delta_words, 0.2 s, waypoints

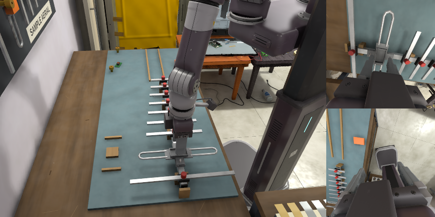R 247 406 1188, 0 100 0, 85 0 53, 94. L 58 563 532, 0 100 1, -11 -1 99, 40. Base. Camera 667, 1 63 78, 100 -2 0

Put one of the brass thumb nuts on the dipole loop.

R tipaway 0 L cw 1 close 1 B549475500
